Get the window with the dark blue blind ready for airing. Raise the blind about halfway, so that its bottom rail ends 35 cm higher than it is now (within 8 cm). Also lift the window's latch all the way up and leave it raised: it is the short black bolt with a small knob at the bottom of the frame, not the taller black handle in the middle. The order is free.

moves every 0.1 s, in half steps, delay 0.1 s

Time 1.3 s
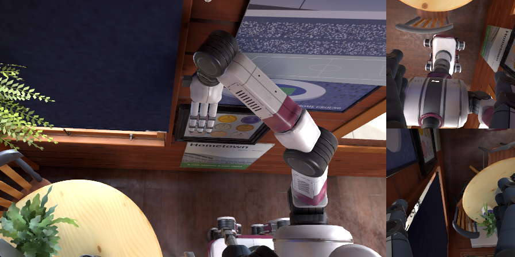C569 R528683336500600500498500400126t500425645i523574647m500574647r477574647e588658296 L540679234500600500502500600126t500576645i523426647m500426647r477426647e580661178

hold
Ri500503499r500503499
Ri500511495r500511495
Ri500517491r500517491
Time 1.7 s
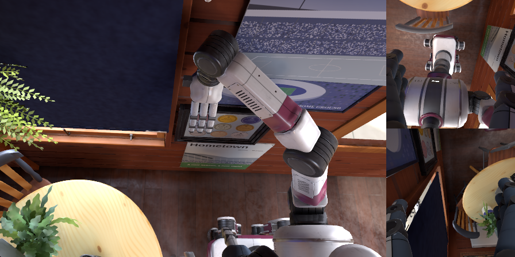C569 R528683336500600500498500400126t500425645i523575646m500574647r477575646e588658296 L540679234500600500502500600126t500576645i523426647m500426647r477426647e580661178

Ri500521487r500521487
Ri500517489r500517489
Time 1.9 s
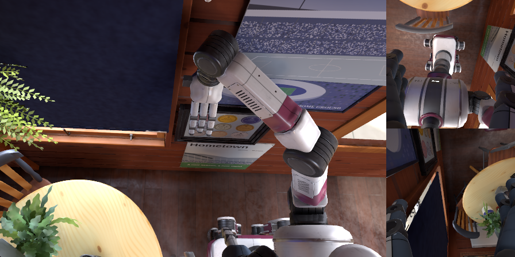C569 R528683336500600500498500400126t500425645i523586641m500574647r477586641e588658296 L540679234500600500502500600126t500576645i523426647m500426647r477426647e580661178

Ri500512492r500512492
Ri500508494r500508494
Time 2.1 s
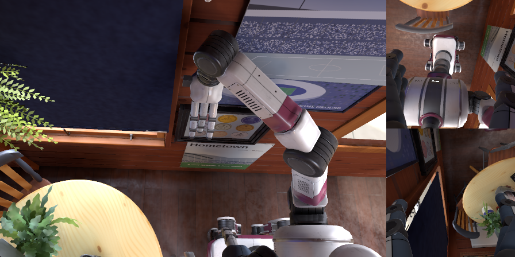C569 R528683336500600500498500400126t500424645i523599632m500574647r477599632e588658296 L540679234500600500502500600126t500576645i523426647m500426647r477426647e580661178

hold
Rt500501500m500499500
R493512500500502500500t500505500m500495500
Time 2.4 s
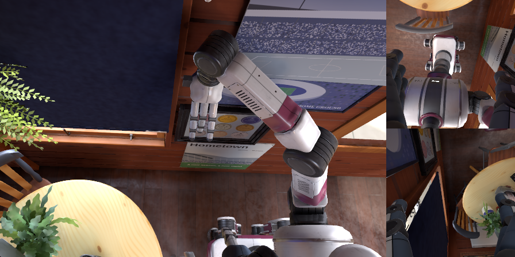C569 R528683336500600500498500400126t500424645i523602630m500574647r477602630e588658296 L540679234500600500502500600126t500576645i523426647m500426647r477426647e580661178

R482532497499504503500
R471554495498506504500t500505500m500496500
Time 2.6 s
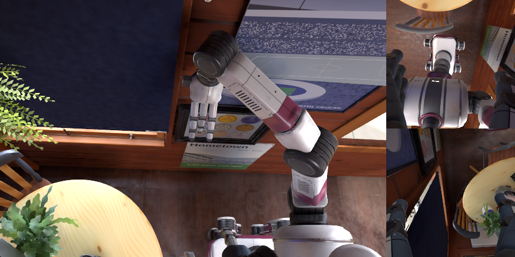C569 R527685336500600500497500400125t500427645i523603629m500570647r477603629e588658295 L540679234500600500502500600126t500576645i523426647m500426647r477426647e580661178

R462570493498510504500t500504500m500496500
R455582493497510507500t500504500m500496500
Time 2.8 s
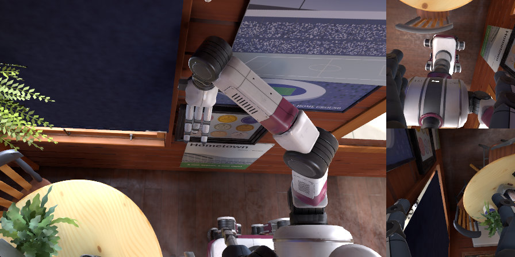C569 R523691335498600499494499400120t500430645i523603629m500568647r477603629e587658294 L540679234500600500502500600126t500576645i523426647m500426647r477426647e580661178

R452588493498512508500m500496500
R452590493498512508500t500503500m500496500e480506487
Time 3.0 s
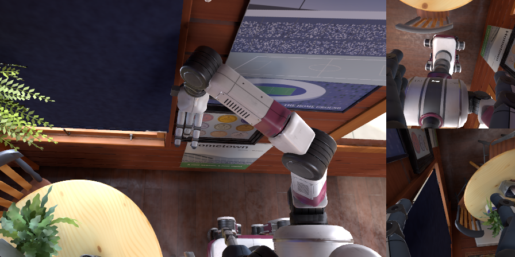C569 R518701334496600498490498401115t500432645i523603629m500565647r477603629e586659293 L540679234500600500502500600126t500576645i523426647m500426647r477426647e580661178

R452592493498512508500t500503500m500496500
R453594494499512510500
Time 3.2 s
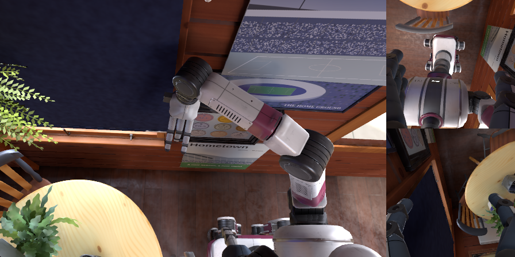C569 R514708333494600498486497401112t500433645i523603629m500563647r477603629e585659293 L540679234500600500502500600126t500576645i523426647m500426647r477426647e580661178

R455594496500514512500t500503499m500497499
R456594495500514512500t500503499m500497499
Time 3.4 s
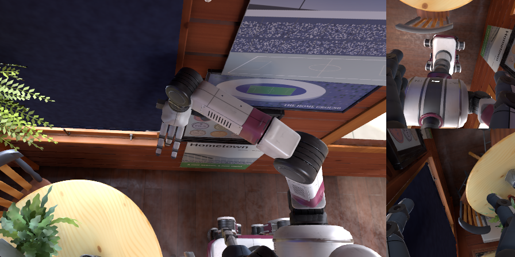C569 R509719333491600498482496402108t500435645i523603629m500561647r477603629e582660292 L540679234500600500502500600126t500576645i523426647m500426647r477426647e580661178

R457594492501512513500t500503500m500496500e474514493
R460596493502512518500t500503500m500495500e477512491
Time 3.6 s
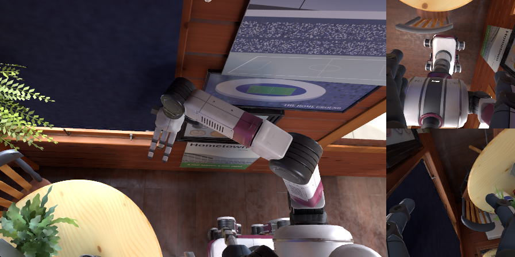C569 R504729332487599498477495403104t500437645i523603629m500559647r477603629e579662292 L540679234500600500502500600126t500576645i523426647m500426647r477426647e580661178

R463596495503514519500t500504500m500494500
R467596497504514521500t500504500
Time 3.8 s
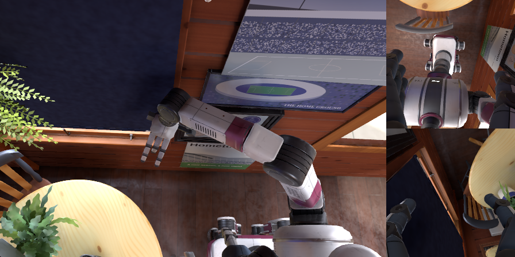C569 R499740331481598500472494404101t500438645i523603629m500557647r477603629e576663291 L540679234500600500502500600126t500576645i523426647m500426647r477426647e580661178

R469598496503514524500t500504500m500495500
R472600497504516528500t500503500m500495500
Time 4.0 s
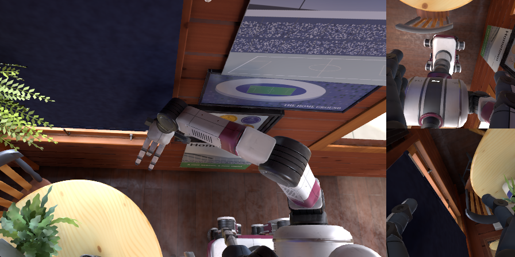C569 R495753331472596503466493406094t500441645i523603629m500553646r477603629e573666292 L540679234500600500502500600126t500576645i523426647m500426647r477426647e580661178

R475602497507516529500t500504500m500495500
R477602501509518530500t500504500m500495500
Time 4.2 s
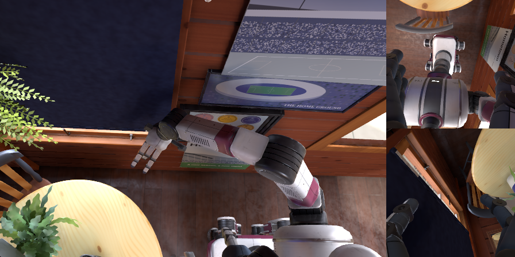C569 R492764331463592507461491408089t500443645i523603629m500550646r477603629e571668294 L540679234500600500502500600126t500576645i523426647m500426647r477426647e580661178

R479600504511518531500t500504500m500495500
R481596507514520529500t500504500m500495500
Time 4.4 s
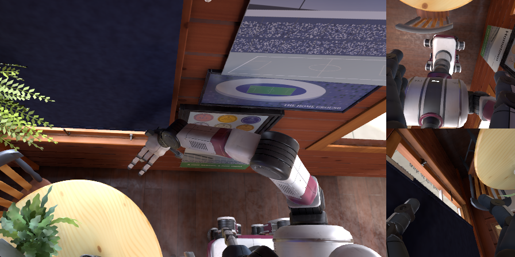C569 R490772331456589511457490410086t500444645i523603629m500548646r477603629e569669296 L540679234500600500502500600126t500576645i523426647m500426647r477426647e580661178

R483592511515520526500t500505500m500495500
R483588511515522524500t500505500m500495500e456566550
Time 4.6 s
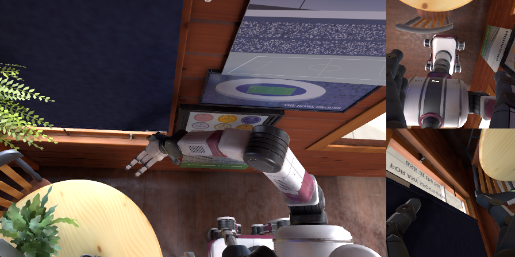C569 R487783332448583519452490413081t500446645i523603629m500545646r477603629e566674301 L540679234500600500502500600126t500576645i523426647m500426647r477426647e580661178

R483586514517524522500t500505500m500495500e448574533
R484582515519526519500t500504500m500495500e438582507
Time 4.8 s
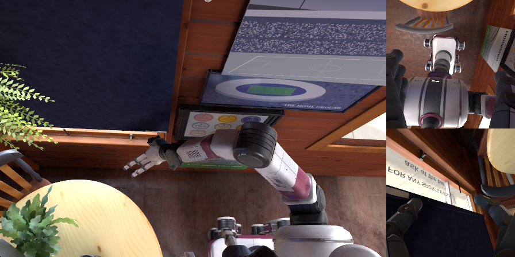C569 R485792333443577528446490417076t500449645i523603629m500542646r477603629e561681306 L540679234500600500502500600126t500576645i523426647m500426647r477426647e580661178

R483578514519526519500t500504500m500495500e435584484
R484576515520526516500t500504500m500495500e434588464
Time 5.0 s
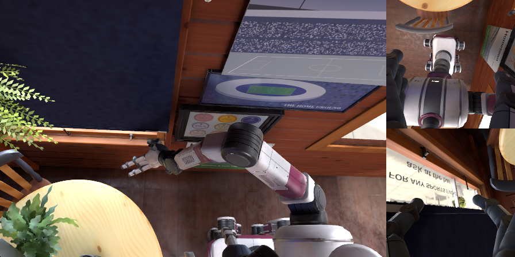C569 R484801335441571539438491422071t500451645i523603629m500539646r477603629e554689307 L540679234500600500502500600126t500576645i523426647m500426647r477426647e580661178

R484576520519528511500t500504500m500495500e437596457
R484574522518530510500t500504500m500495500
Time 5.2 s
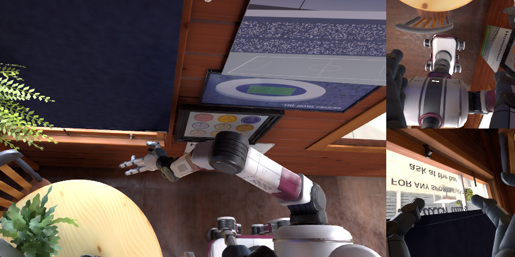C569 R482811338442563552429494429065t500453645i523603629m500536646r477603629e544704301 L540679234500600500502500600126t500576645i523426647m500426647r477426647e580661178

R484572522519530507500t500505500m500495500
R482568524518526505500t500505500m500495500
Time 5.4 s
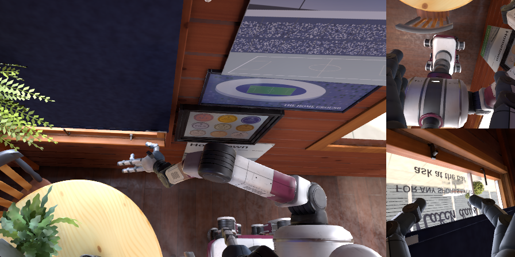C569 R480819341447557563422496438060t500455645i523603629m500533646r477603629e539715296 L540679234500600500502500600126t500576645i523426647m500426647r477426647e580661178

R483562525515524505500t500505500m500495500
R489548524512520504500t500505500m500495500
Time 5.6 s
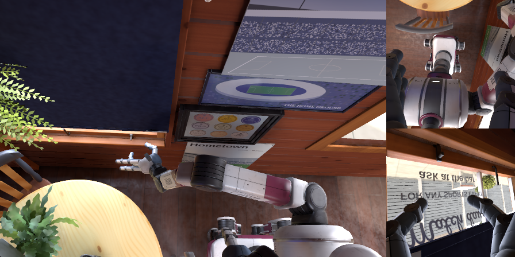C569 R479826344453552571416498446055t500458645i523603629m500530647r477603629e536725293 L540679234500600500502500600126t500576645i523426647m500426647r477426647e580661178

R494534520509514503500t500505500m500495500
R494520513506508501500t500505500m500495500
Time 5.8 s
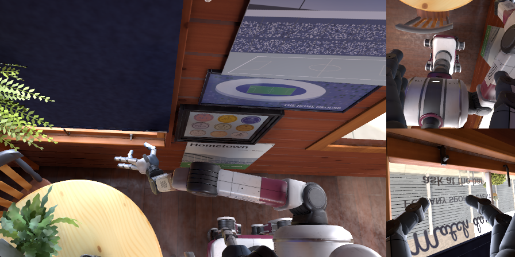C569 R478831346457549576412499452049t500461645i523603629m500528646r477603629e536732292 L540679234500600500502500600126t500576645i523426647m500426647r477426647e580661178

Rt500505500m500495500
Rt500505500m500495500
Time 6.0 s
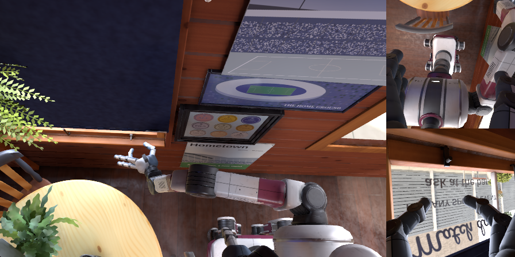C569 R478832347459547578411500454045t500462645i523603629m500525646r477603629e536734292 L540679234500600500502500600126t500576645i523426647m500426647r477426647e580661178

R500498500t500505500m500495500
Rt500505500m500495500
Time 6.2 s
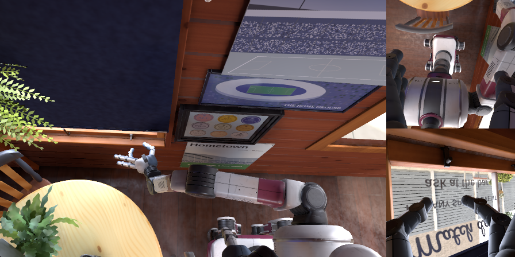C569 R477833348459547578411500454040t500465645i523603629m500523646r477603629e536734292 L540679234500600500502500600126t500576645i523426647m500426647r477426647e580661178

R500508500t500505500m500495500e498508501 L497508499e496508500
R500526500t500505500m500495500e491522497 L493524500e488522496
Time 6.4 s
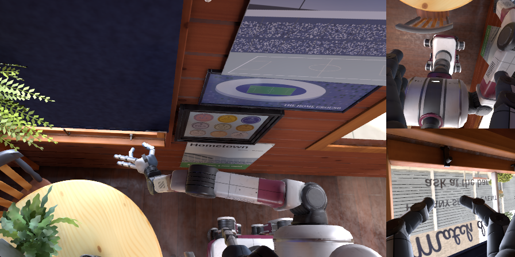C569 R478832348459547578411500454034t500468645i523603629m500520646r477603629e536734292 L540679234500600500502500600126t500576645i523426647m500426647r477426647e580661178

R500546500501500497500t500505500m500495500e483538492 L491540501501500497500e478538492
R500552500t500505500m500495500e479542490 L493548500e472544487
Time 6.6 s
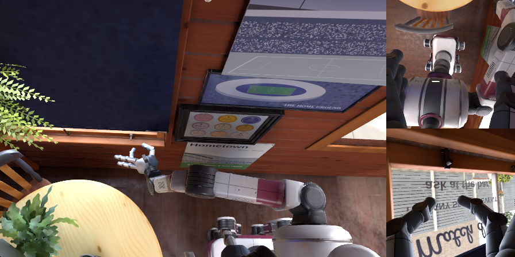C569 R478835348459547578411500454029t500470645i523603629m500517646r477603629e535736292 L540682234500600500502500600126t500576645i523426647m500426647r477426647e579663177

R500546500t500505500m500495500e477538486 L497546499e473544484
R498528501t500505500m500495500e478524484 L507532500e480538487
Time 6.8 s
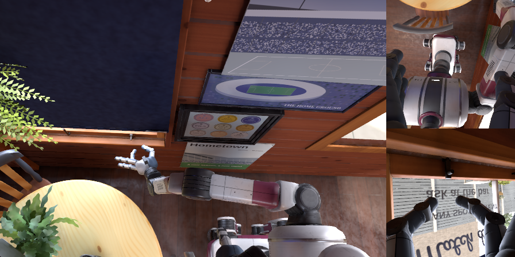C569 R478843348460548578411501454022t500474645i523603629m500513647r477603629e531743290 L538689234501600500502500600126t500576645i523426647m500426647r477426647e574671174

R498508501499500503500t500505500m500495500e486508485 L512512500499500503500e490522492
R497494499t500505500m500495500e495498489 L510500501
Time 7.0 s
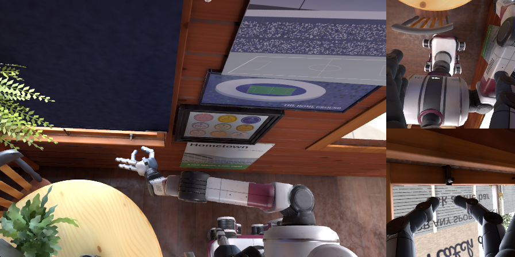C569 R478845348460548578411501454018t500476645i523603629m500511647r477603629e530744289 L539692234501600500502500600126t500576645i523426647m500426647r477426647e573673174

Rt500505500m500495500e500498496 L507498500
Rt500505500m500495500
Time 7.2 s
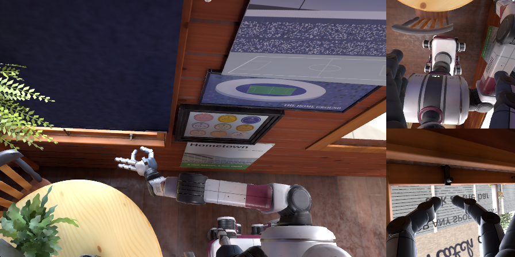C569 R477844348459547578411500453013t500478645i523603629m500509647r477603629e529744287 L540691234500600500502500600126t500576645i523426647m500426647r477426647e574673173

Rt500505500
Rt500505500m500498500
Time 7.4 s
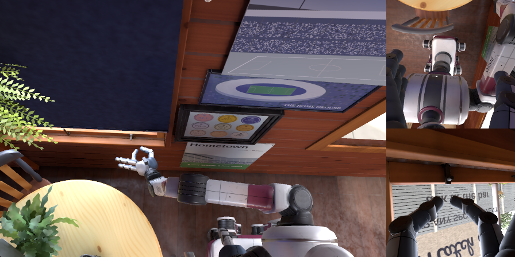C569 R478844348459547578411500454007t500481645i523603629m500506647r477603629e529744287 L541691234500600500502500600126t500576645i523426647m500426647r477426647e573673173

Rt500505500
R499508506t500505500
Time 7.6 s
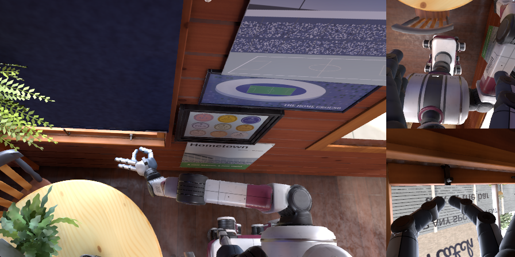C569 R477844348459547578411500454003t500483645i523603629m500504647r477603629e529744287 L540691234500600500502500600126t500576645i523426647m500426647r477426647e573673173

R493526514t500505500
R487538520t500505500
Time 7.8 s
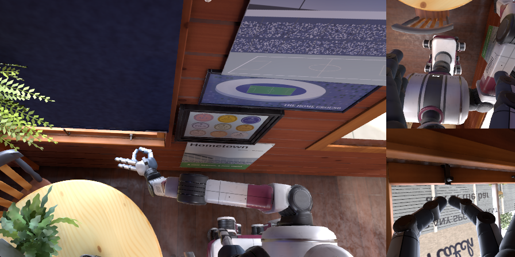C569 R477845348459547578411500454000t500486645i523603629m500504647r477603629e529744288 L540691234500600500502500600126t500576645i523426647m500426647r477426647e573673173

R485542521t500505500
R484540520t500506500
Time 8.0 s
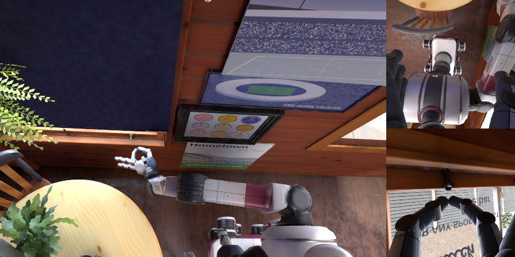C569 R475850351459547578411500454000t500489645i523603629m500505647r477603629e529752290 L540691234500600500502500600126t500576645i523426647m500426647r477426647e573673173

R483538518t500505498m500493497
R484536520t500506497i500494505m500490495r500494505 L500500500
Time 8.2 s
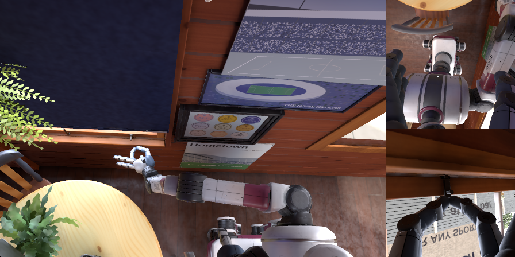C569 R474853352459547578411500454000t500490646i523603629m500505647r477603629e530755291 L540691234500600500502500600126t500576645i523426647m500426647r477426647e573673173

R485532521t500503498m500494497
R486522523501500502500m500494497
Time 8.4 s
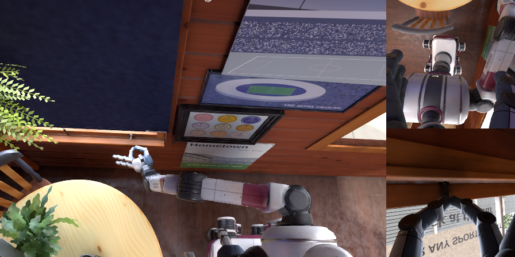C569 R472857355460547578411500454000t500491645i523602630m500505647r477602630e531760292 L540691234500600500502500600126t500576645i523426647m500426647r477426647e573673173

R488514522i500496503r500496503
R494508516i500496503m500495498r500496503
